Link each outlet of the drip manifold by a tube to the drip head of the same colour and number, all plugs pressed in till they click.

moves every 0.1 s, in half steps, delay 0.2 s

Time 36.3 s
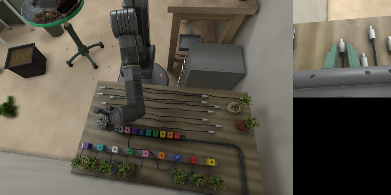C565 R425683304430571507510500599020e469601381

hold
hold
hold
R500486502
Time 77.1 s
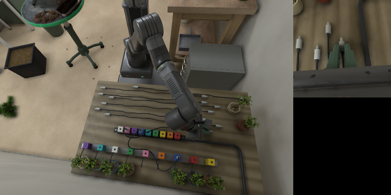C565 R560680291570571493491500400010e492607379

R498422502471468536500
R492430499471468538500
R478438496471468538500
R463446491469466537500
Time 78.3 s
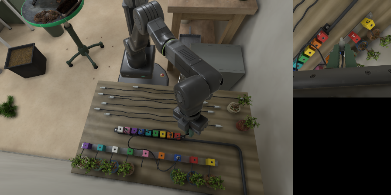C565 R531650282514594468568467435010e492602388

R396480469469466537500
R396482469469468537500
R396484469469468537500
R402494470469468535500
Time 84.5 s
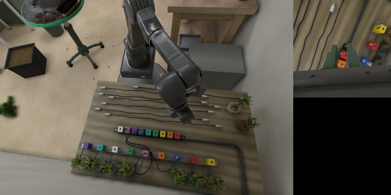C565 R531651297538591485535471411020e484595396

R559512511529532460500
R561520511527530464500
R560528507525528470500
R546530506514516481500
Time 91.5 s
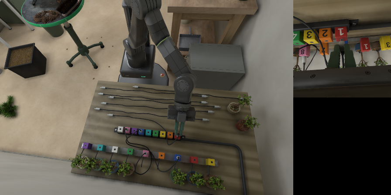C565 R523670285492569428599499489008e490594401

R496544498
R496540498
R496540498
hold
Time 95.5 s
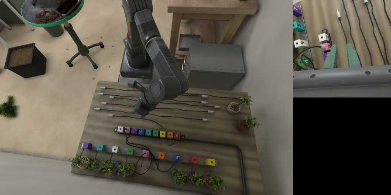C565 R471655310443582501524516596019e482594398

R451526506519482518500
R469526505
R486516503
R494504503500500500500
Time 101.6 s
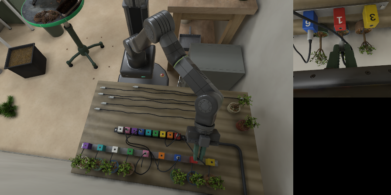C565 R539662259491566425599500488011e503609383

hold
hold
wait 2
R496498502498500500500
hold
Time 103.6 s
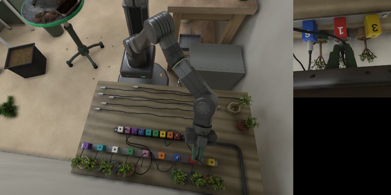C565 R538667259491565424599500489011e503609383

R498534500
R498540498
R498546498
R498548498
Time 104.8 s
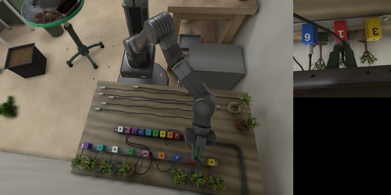C565 R538669259491564424599500489011e503610382

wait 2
R498492502498500500510
R498496502498500500509
R498498502
R498500502
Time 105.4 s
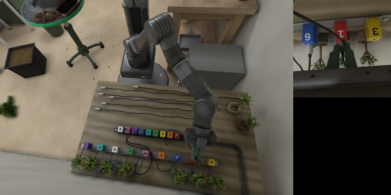C565 R538669259491566425599500489011e503610382

hold
R499496506
R502480522
R502462542
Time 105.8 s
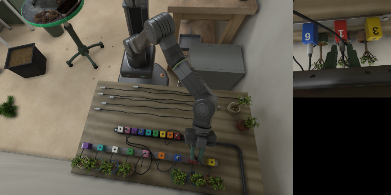C565 R538669259491565425599500488020e503610382

R504440567
R505428585
R498422594504496502500
R484428593511492507500
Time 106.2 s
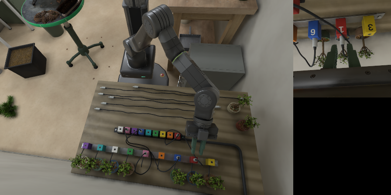C565 R539663265491565425599500489020e501604389

R453448584523482518500
R422472570534472527500
R401492552541468532500
R398506540543466534500
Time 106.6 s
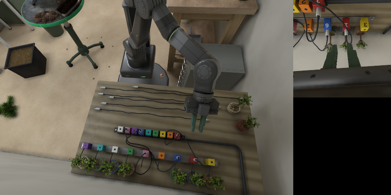C565 R536647286492571430600508496020e493594405

R397512533543464534500
R395512531543466534500
R395512531543466534500
R397512533543466534500
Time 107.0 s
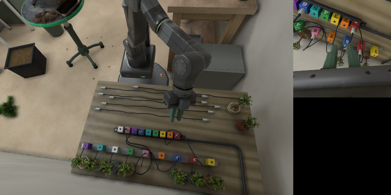C565 R515647296488587451592528526020e484590408

R397510533543466534500
R395512533543464534500
R395514531541464534500
R395512533541466534500
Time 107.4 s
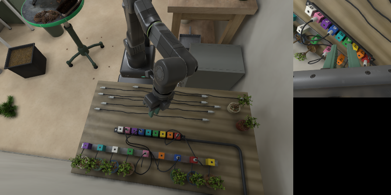C565 R493649303475594475574535558020e480591405

R397512533543466536500
R397512533543466536500
R395512533541466534500
R395512533541466534500
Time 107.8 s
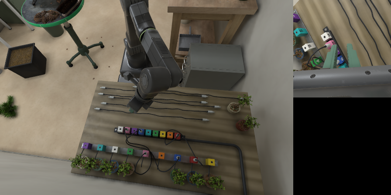C565 R473651309459591493550529581020e478591402

R401518530537468531500
R411524527532474527500
R436530519519484516500
R465530509
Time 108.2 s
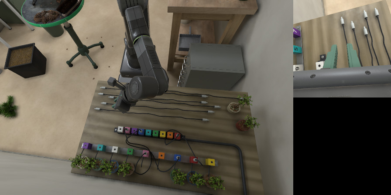C565 R449655317436576507519507598020e474591402

R486518503
R496506502500500500500
hold
hold
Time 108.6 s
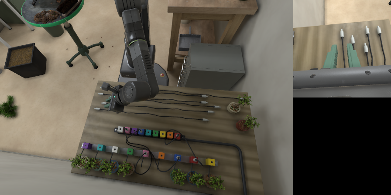C565 R440661319430571508512500599020e472591401

R500498502
hold
hold
R502500502
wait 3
R478514504
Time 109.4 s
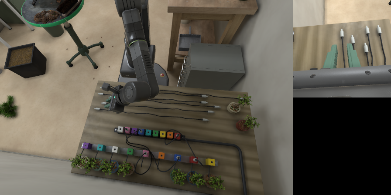C565 R440661319430571508512500599020e472591401

R455534506
R433554506
R425566508
R435568509
R457562506
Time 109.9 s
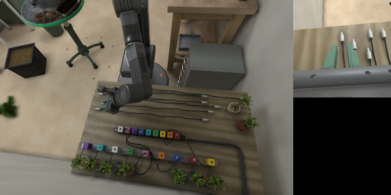C565 R431668320430571508512500599020e470592399

R480546504
R492530503
R498514502
hold
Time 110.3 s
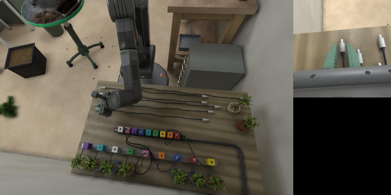C565 R421681321430571508512500599020e467594395

R502500502500502500500
hold
R500500502500500500500
R500500502500498500480
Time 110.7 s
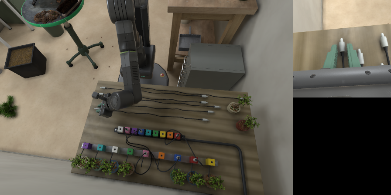C565 R421683321430571509512500599020e467594394

hold
hold
hold
R500496502
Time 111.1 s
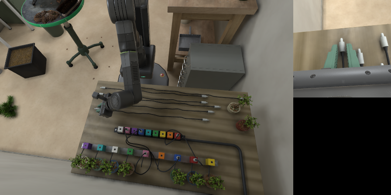C565 R421683321430570508512500599011e467594394

R500476502498502498500
R500452502494506496500
R500432502483516487500
R500424502472526478500
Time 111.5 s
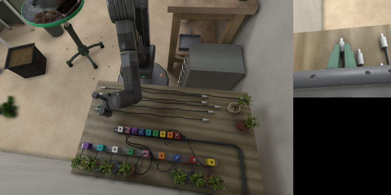C565 R421681321430571509512500599009e467594395

R502424500464532473500
R504430496462534471500
R509438487462534471500
R516446477462534471500
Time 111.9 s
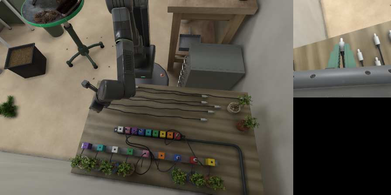C565 R421666321442582505530516594008e464590404

R525458464463532469500
R530466454463532469500
R535474443462534471500
R541478437462534471500
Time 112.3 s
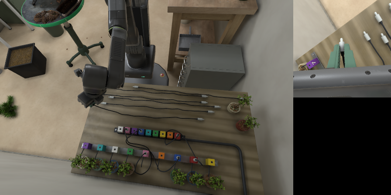C565 R424656317459591494555529579008e463588410

R544480433461534469500
R544480433461534469500
R544482433462532471500
R544484433462532471500
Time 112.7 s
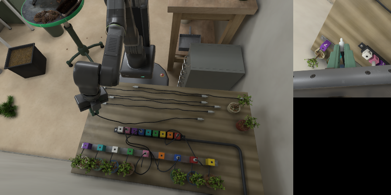C565 R433650302479594473581532548008e462588409

R544482435460534471500
R544482435460534471500
R544486435460532471500
R540498435464530471500
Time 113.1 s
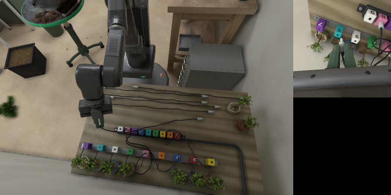C565 R441647289488588454595524521008e463589407

R529526444472524478500
R518556457481516486500
R508572473
R501568486
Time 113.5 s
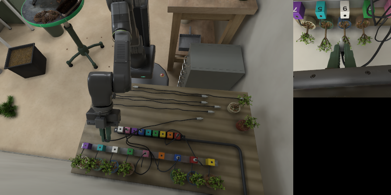C565 R450647273492573433600503492008e465590404

R498554496498500500500
R500536502
R500518504
hold
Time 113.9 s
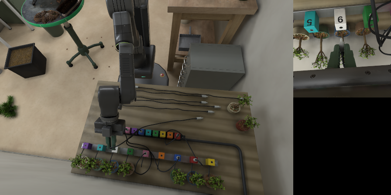C565 R451661269492571430599500489008e466592398

hold
hold
R500508500
R500516500
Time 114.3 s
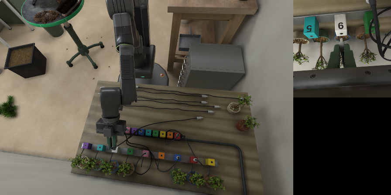C565 R451664269492570430599500489008e466592397

R500518500
R500514502
R500516502
R500520502
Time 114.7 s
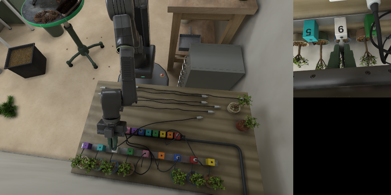C565 R451666269492571430599500489008e466593396

R500528502
R500534500
R500540500
R498546500
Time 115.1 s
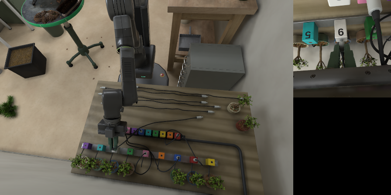C565 R451668269492569428599500489008e466593396

R498548500
R498544498
hold
R498538498
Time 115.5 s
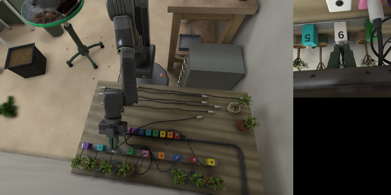C565 R451669269492567426599500489008e466593395

R498526500
R500512500
R500502502
R500492502
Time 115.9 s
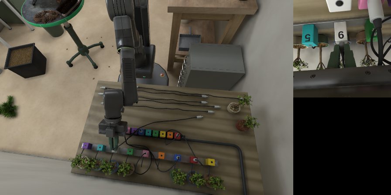C565 R451669269492567427599500489008e466593395

R500490502
hold
hold
R500492502498500500511
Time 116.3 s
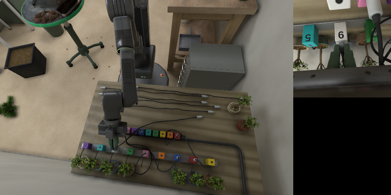C565 R451669269492571430599500489008e466593395

R500496502
R500498502
R500500502
R500502502
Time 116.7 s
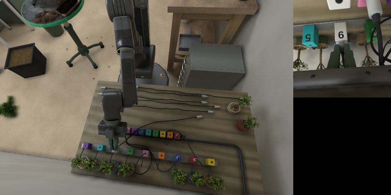C565 R451669269492571430599500489008e466593395

R500496504
R500480520
R503460540
R507438565
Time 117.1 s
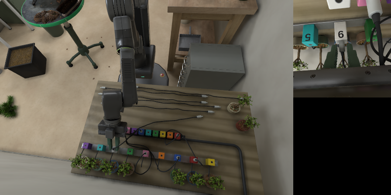C565 R452669269492571430599500489019e466593395

R511422579502502500500
R521418586506504497500
R533424585511510489500
R556448569524520478500
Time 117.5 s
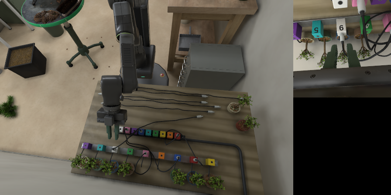C565 R453656281492571430599500488019e466588410

R578474549535528467500
R588498528539532463500
R587510517541532461500
R587514513541532461500
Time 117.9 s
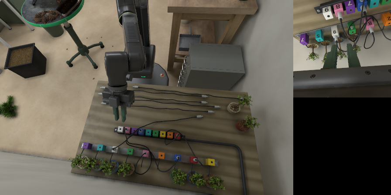C565 R465645296495582443596488474019e466585421

R585516513541532461500
R587516513541532461500
R585514511541534461500
R585514511541534461500
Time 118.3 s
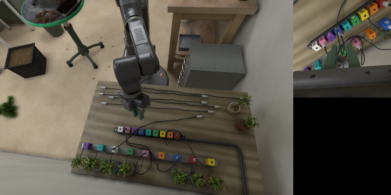C565 R481647299507594465583475450019e471588410

R585516513539532461500
R585516513539532461500
R585514513541532461500
R585514513541534461500
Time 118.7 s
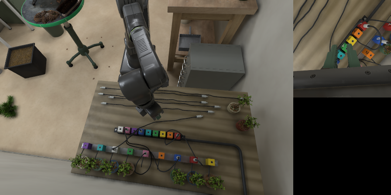C565 R502650301531595492556475421019e474592399

R585516513539534461500
R583522513535530463500
R577528511531526468500
R557532509520516480500
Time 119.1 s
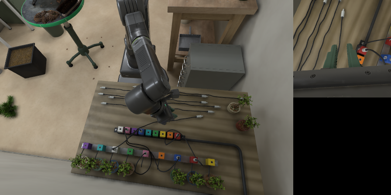C565 R520654304556582508529489405019e476595392

R536530507
R516518503502502498500
hold
R498500502
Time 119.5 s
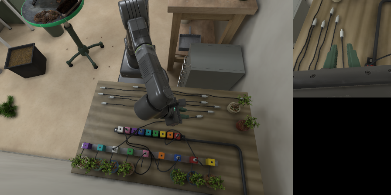C565 R533660306569571512516500401019e478597390

hold
hold
hold
R518516506498502498500
R541534512498504498500
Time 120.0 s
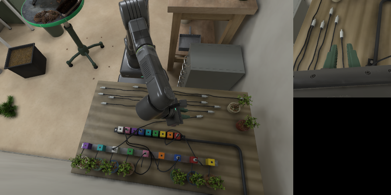C565 R533661306569571512516501401019e478597390

R563554517500506500500
R571566518500508500500
R561568513
R539560509
